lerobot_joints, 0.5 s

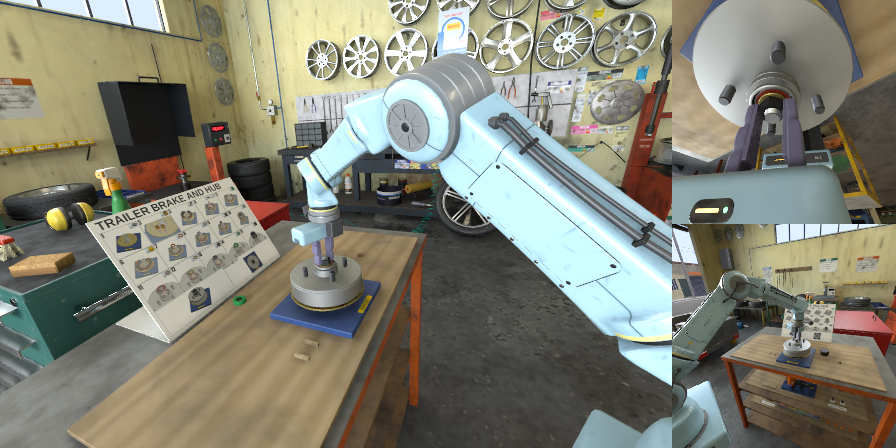R joints -15 44 -23 76 -3 75 146, 666 30 134, 0 1 -100, 6 -100 -1, 22. Torso joints 503. Base. Camera 137 382 451, 76 -55 -36, -61 -79 -8
{"j1.pos": -15.3, "j2.pos": 44.4, "j3.pos": -22.7, "j4.pos": 75.6, "j5.pos": -3.0, "j6.pos": 74.9, "j7.pos": 146.2, "grip.pos": 31, "t1.pos": 502.6, "forward.pos": 0.0, "left.pos": 0.0, "turn_left.pos": 0.0}

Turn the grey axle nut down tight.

{"j1.pos": -15.5, "j2.pos": 44.4, "j3.pos": -23.0, "j4.pos": 75.6, "j5.pos": -2.9, "j6.pos": 75.0, "j7.pos": 147.0, "grip.pos": 45, "t1.pos": 502.7, "forward.pos": 0.0, "left.pos": 0.1, "turn_left.pos": 0.0}
